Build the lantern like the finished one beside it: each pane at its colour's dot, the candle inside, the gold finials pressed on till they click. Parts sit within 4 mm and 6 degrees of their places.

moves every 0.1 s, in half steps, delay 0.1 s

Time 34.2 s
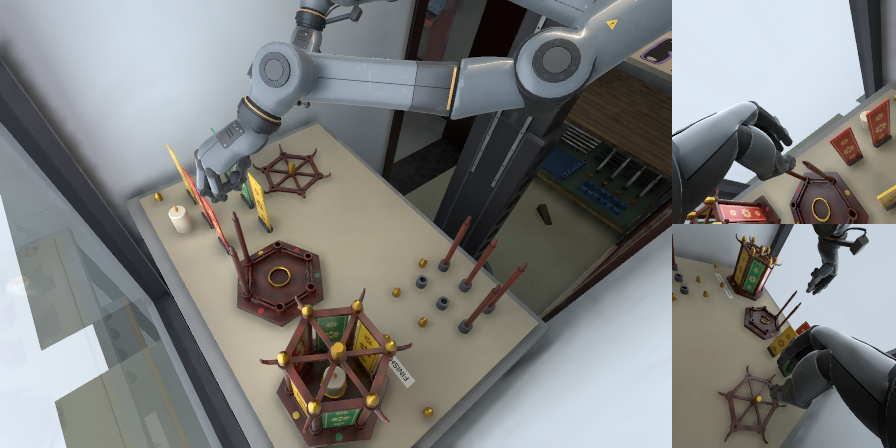C552 R490620439502600500461501408030t517524624i526570624m506569624r487540567e558583525 L460613360495600499584505555014t517468623i525438625m506438624r487460566e574561366

hold
L502500502
L505506505502502500500
L510516513504506501500
L517524520504508501500e522530499
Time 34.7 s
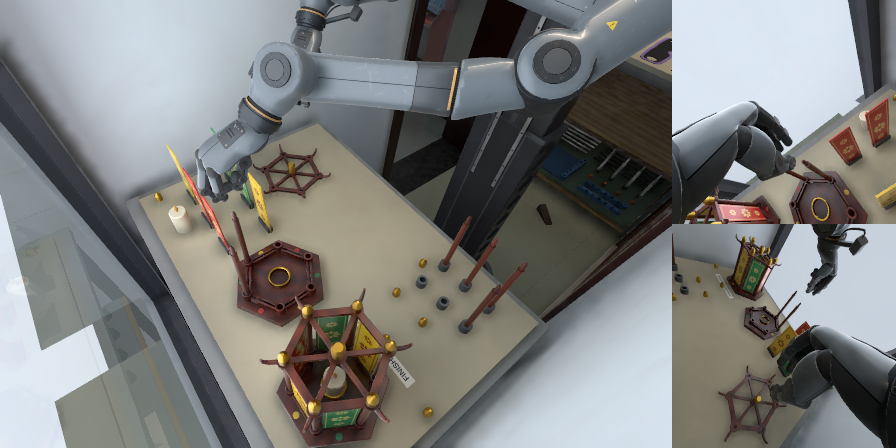C552 R490619439502600500461501408030t517524624i526570624m506569624r487540567e558583525 L460614360495600499584505554014t517468623i525438625m506438624r487460566e574562365

L526528524505510503500e531540501
L533530531507512505500e541548502
L540532532509514507500e551554502
L547530531507514509500e559558505
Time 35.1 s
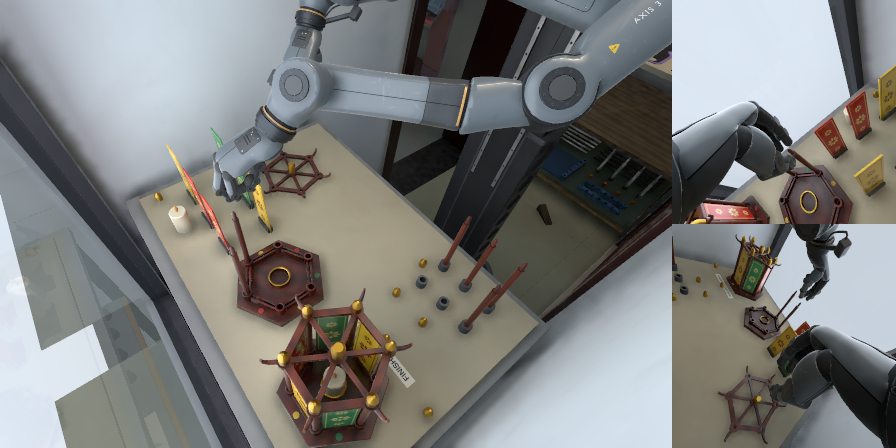C552 R490619439502600500461501408030t517524624i526570624m506569624r487540567e558583525 L465620366492600504588505548014t517468623i525438625m506438624r487460566e581570365

L554524524508512511500e570560509
L559518517506510513500e579560514
L566512508504508514500e586560521
L574502496501504516500e593554526
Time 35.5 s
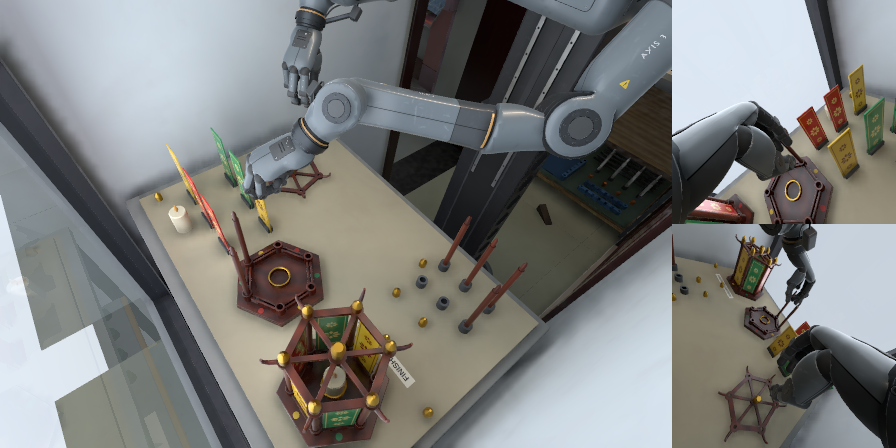C552 R490619439502600500461501408030t517524624i526570624m506569624r487540567e558583525 L476625372485598511591510540014t517468623i525438625m506438624r487460566e596583367

L580496483497500517500e600548531
L587488472494498515500e601540537
L591484463492496513500e602532541
L592480457488494512500e600522541
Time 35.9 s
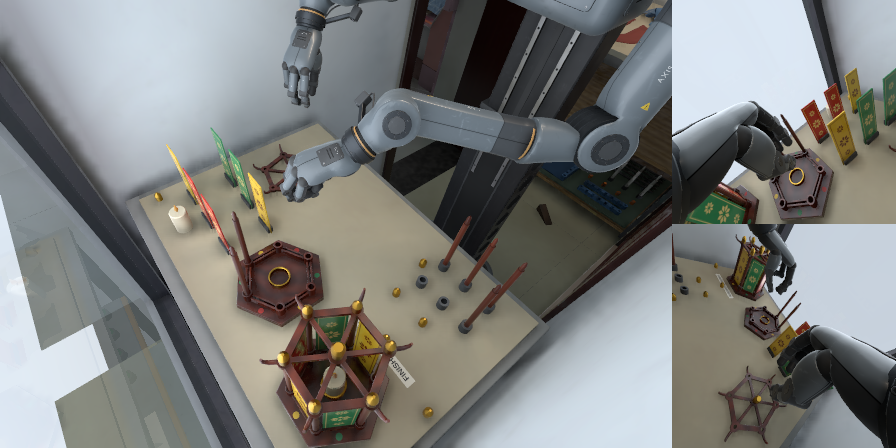C552 R490619439502600500461501408030t517524624i526570624m506569624r487540567e558583525 L493624369473596509590522538014t517468623i525438625m506438624r487460566e618594374

L594476455485492510500e594512542
L592474455485490508500e588506543
L588472458485490506500e577500540
L579472461485492504500e566496536
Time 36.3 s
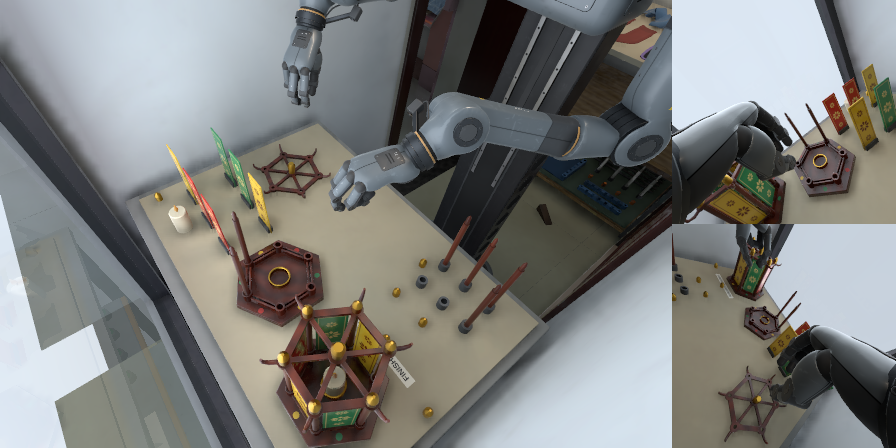C552 R490619439502600500461501408030t517524624i526570624m506569624r487540567e558583525 L513619359464593498585533541014t517468623i525438625m506438624r487460566e639597384

L569476465484492503500e556492532
L556480473486492500500e545492525
L542484481490494500500e531494519
L524490488e518496511
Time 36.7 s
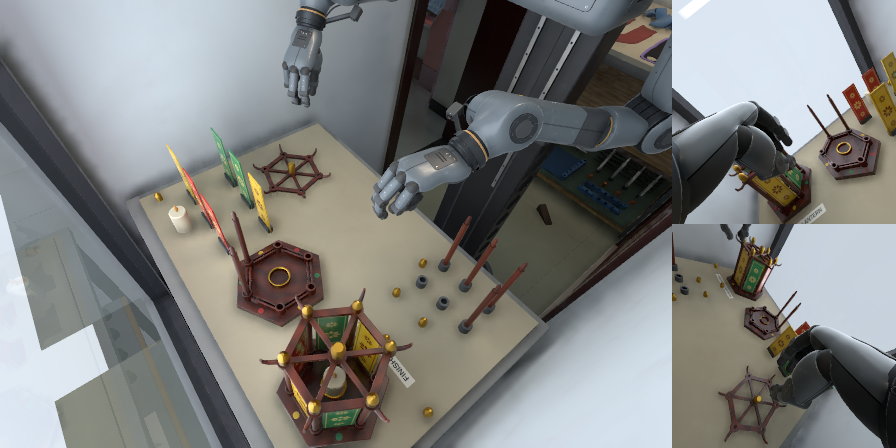C552 R490619439502600500461501408030t517524624i526570624m506569624r487540567e558583525 L529613351462591485581540542014t517468623i525438625m506438624r487460566e652596391

R500500500 L511496494
hold
hold
L500500502t500501500m500499500
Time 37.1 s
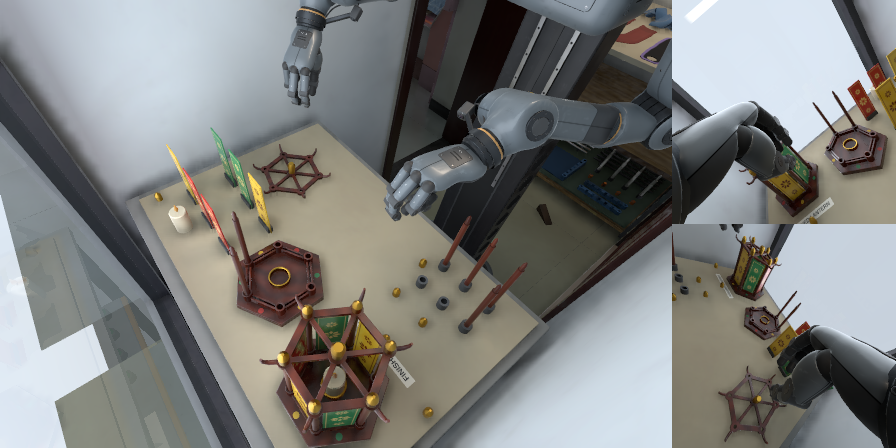C552 R490619439502600500461501408030t517524624i526570624m506569624r487540567e558583525 L533612349463591483581541542014t517468623i525438625m506438624r487460566e654595392

L511504506499498496500t500506500i501494500m500494500
L526508510503498493500t500506500
L545516517506496489500
L562524522509496482500
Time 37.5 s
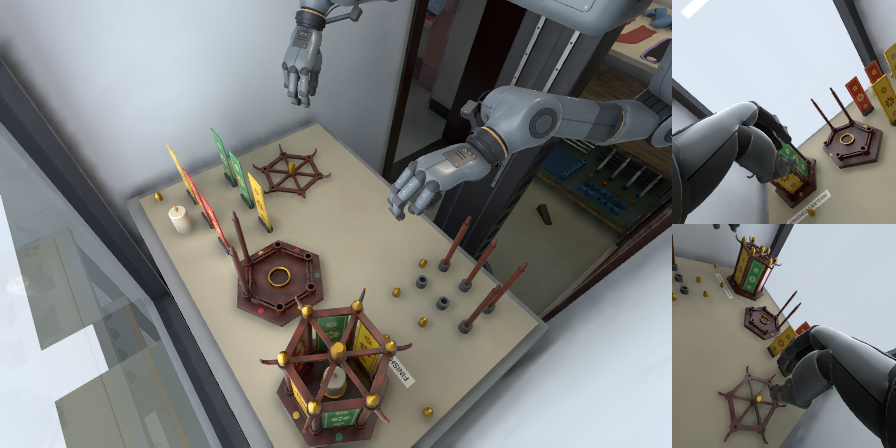C552 R490619439502600500461501408030t517524624i526570624m506569624r487540567e558583525 L537613351466593484582538543024t517473623i525433625m506433624r487460566e656595394

L575530527511496480500
L579530528511494478500
L582530530513494478500
L579530528513494478500
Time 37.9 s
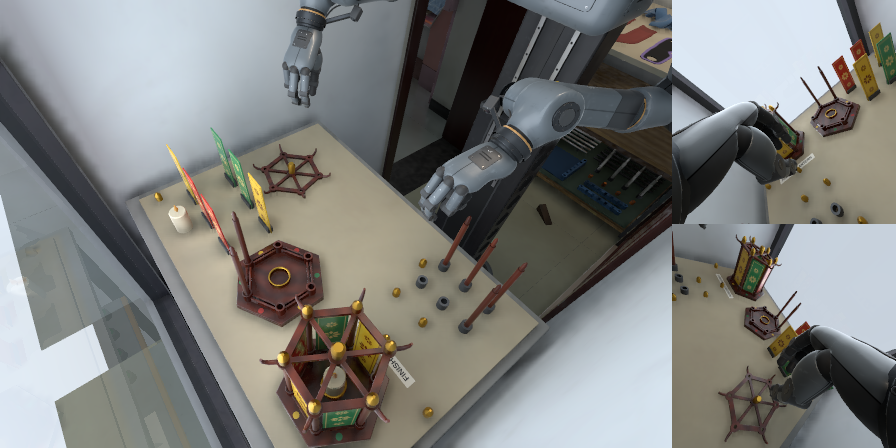C552 R490619439502600500461501408030t517524624i526570624m506569624r487540567e558583525 L554620357481598490584521549026t517474623i525432625m506432624r487460566e666590399

L573528527511494480500
L567526524511496482500
L549520516508496487500
L530512509505498491500
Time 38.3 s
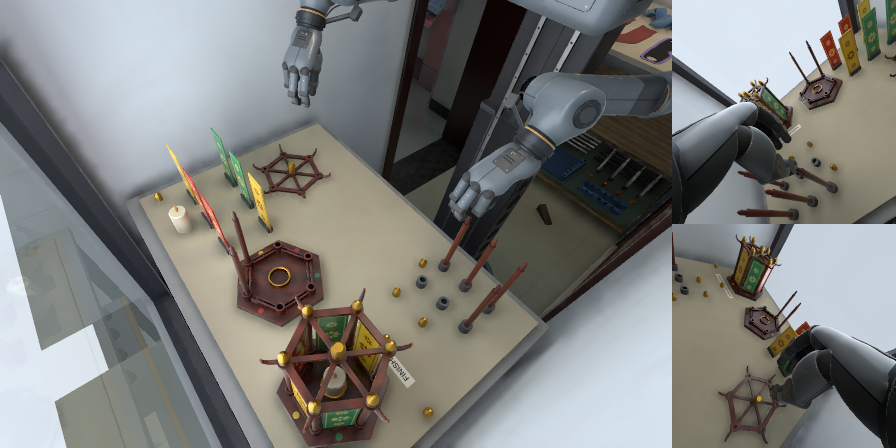C552 R490619439502600500461501408030t517524624i526570624m506569624r487540567e558583525 L570626363495600498584505553026t517474623i525432625m506432624r487460566e676584405

L515508506503498495500
L504504501
hold
hold
hold
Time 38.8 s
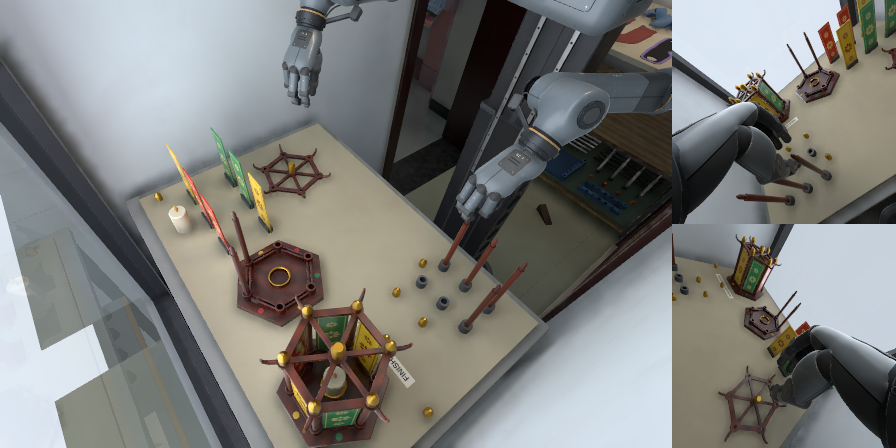C552 R490619439502600500461501408030t517524624i526570624m506569624r487540567e558583525 L572627364498600500584502555026t517474623i525432625m506432624r487460566e678582406

L500516500
L500534500t500498500i500503500m500502500
L502550500t500495500i499505500m500505500
L502554500
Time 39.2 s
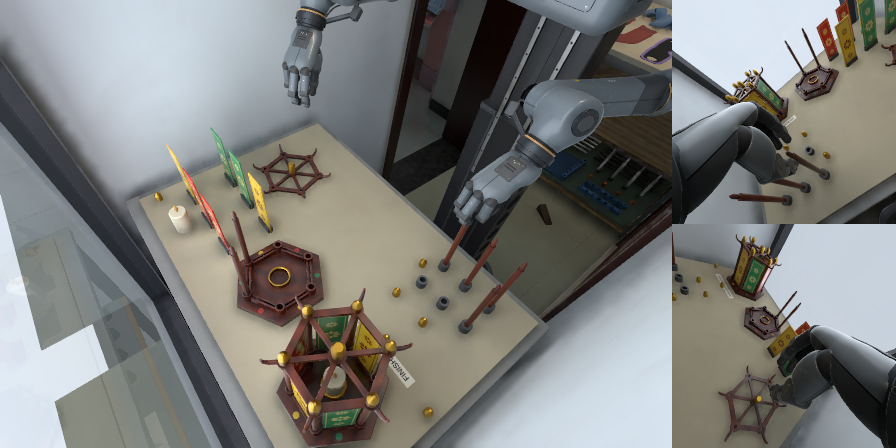C552 R490619439502600500461501408030t517524624i526570624m506569624r487540567e558583525 L572632364498600500584502555023t517473623i525433625m506433624r487460566e678582407

L500548500t500498500m500501500
L500538500t501493499i500504499m500503499r500500498
L500520500t501500500i500501500m500501500r500500501
L500506500t500495499i500504499m500504499r500500499
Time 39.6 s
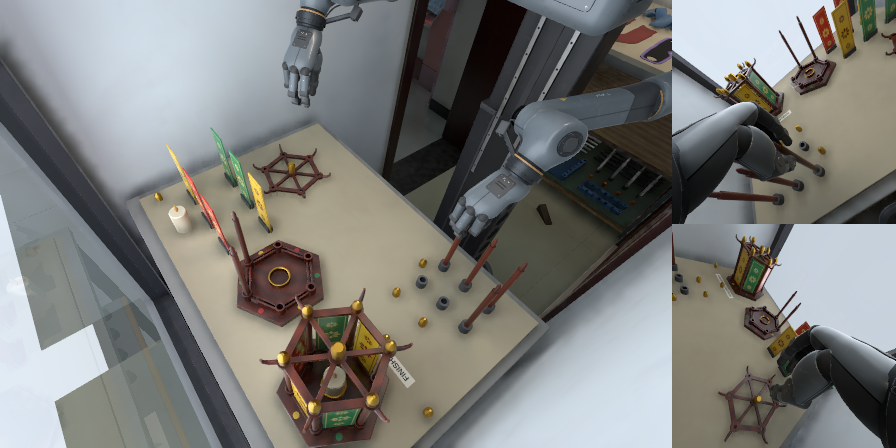C552 R490619439502600500461501408030t517524624i526570624m506569624r487540567e558583525 L573642364498600500584502555013t517467623i525438624m506438624r487460566e677583407

Lt499502501i500499501m500500501r500500501
Lt499500500i500502500m500501500
Lt500498501i500504501m500504501
Lt500496500i499506500m500505500
Lt500496500i499506500m500505500
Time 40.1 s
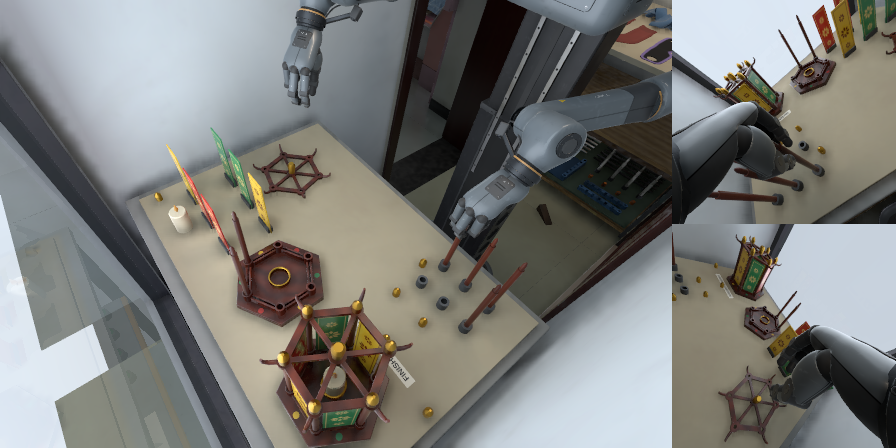C552 R490619439502600500461501408030t517524624i526570624m506569624r487540567e558583525 L572642364498600500584502555010t517467623i525440625m506440625r487460566e677583408

Li499506499m500506500
Lt500497499i500503499m500502499
Lt501490497i500504498m500503498r500500498
Lt502484494i500506497m500505496r500500497
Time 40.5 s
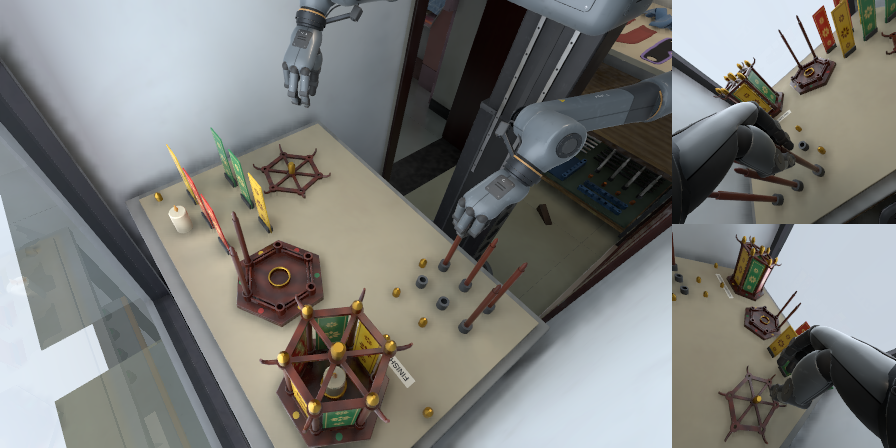C552 R490619439502600500461501408030t517524624i526570624m506569624r487540567e558583525 L572642364498600500584502555004t516466624i524445625m506445625r487460567e677583408

Lt502483494i499508497
L500498500m500507497r500500497
L500492500t502486495r500500497
L502478500r500500497
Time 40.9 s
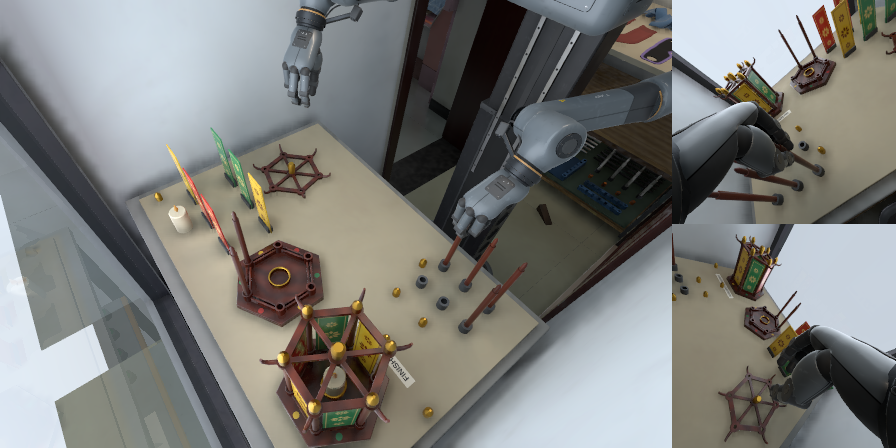C552 R490619439502600500461501408030t517524624i526570624m506569624r487540567e558583525 L572642364498600500584502555002t517463623i524445625m506444624r487460564e677583408

L500464500r500500497
L491456497
L481458493r500499497
L451466484
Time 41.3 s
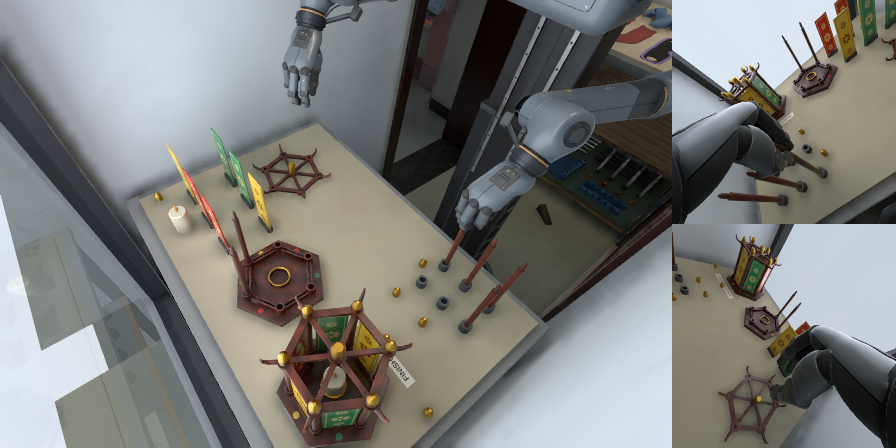C552 R490619439502600500461501408030t517524624i526570624m506569624r487540567e558583525 L572635364498600500584502555002t517463623i524446625m506444625r487459559e677583407

L421476474
L404486469m500508496r500499499e409550448
L398492468e406542442
L398496468500500502500e408532434
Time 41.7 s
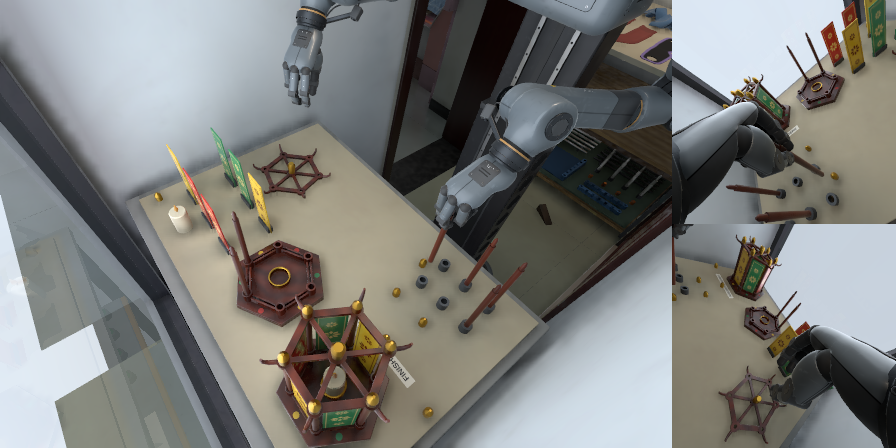C552 R490619439502600500461501408030t517524624i526570624m506569624r487540567e558583525 L557629359498600500584502554002t517463623i524446625m506444625r487458557e663592399

L400496467e410522429
L402496467e409512438
L400496467e412500431
L398496468e411494437
